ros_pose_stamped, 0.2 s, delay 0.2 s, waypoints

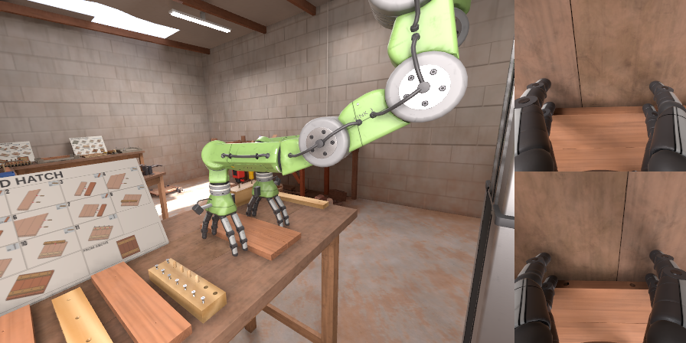R 501 65 14, 0 -1 -100, -100 -4 0, 126, tips 18 -74 147, 18 74 147, -18 74 146, -18 -72 147. L 505 268 20, 1 2 -100, 100 -5 1, 126, tips 18 74 147, 18 -74 147, -18 -74 147, -18 72 147. Base. Camera -6 672 364, 65 -73 -21, -75 -65 -6
right_pose: {position: {x: 0.5008, y: 0.0647, z: 0.0135}, orientation: {x: 0.720, y: -0.694, z: 0.005, w: 0.004}}
right_gripper: {position: 0.1261}
right_thumb: {thumb_x: 0.0185, thumb_y: -0.0741, thumb_z: 0.1465}
right_index: {index_x: 0.0184, index_y: 0.0741, index_z: 0.1466}
right_middle: {middle_x: -0.0184, middle_y: 0.0739, middle_z: 0.1464}
right_ring: {ring_x: -0.0184, ring_y: -0.0724, ring_z: 0.1471}
left_pose: {position: {x: 0.5051, y: 0.2676, z: 0.0196}, orientation: {x: -0.726, y: -0.688, z: -0.012, w: 0.003}}
left_gripper: {position: 0.1261}
left_thumb: {thumb_x: 0.0184, thumb_y: 0.0738, thumb_z: 0.1468}
left_index: {index_x: 0.0184, index_y: -0.0739, index_z: 0.1466}
left_middle: {middle_x: -0.0184, middle_y: -0.0742, middle_z: 0.1465}
left_ring: {ring_x: -0.0184, ring_y: 0.0723, ring_z: 0.1475}
base: {forward: 0.0000, left: 0.0000, turn_left: 0.000}

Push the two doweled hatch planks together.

right_pose: {position: {x: 0.4991, y: 0.0759, z: 0.0153}, orientation: {x: 0.706, y: -0.709, z: 0.001, w: 0.000}}
right_thumb: {thumb_x: 0.0184, thumb_y: -0.0738, thumb_z: 0.1467}
right_index: {index_x: 0.0184, index_y: 0.0736, index_z: 0.1467}
right_middle: {middle_x: -0.0184, middle_y: 0.0738, middle_z: 0.1470}
right_ring: {ring_x: -0.0184, ring_y: -0.0774, ring_z: 0.1449}
left_pose: {position: {x: 0.5017, y: 0.2568, z: 0.0157}, orientation: {x: -0.711, y: -0.703, z: -0.002, w: -0.002}}
left_thumb: {thumb_x: 0.0184, thumb_y: 0.0746, thumb_z: 0.1469}
left_index: {index_x: 0.0184, index_y: -0.0737, index_z: 0.1462}
left_middle: {middle_x: -0.0184, middle_y: -0.0743, middle_z: 0.1464}
left_ring: {ring_x: -0.0184, ring_y: 0.0778, ring_z: 0.1450}
base: {forward: -0.0001, left: 0.0001, turn_left: 0.000}
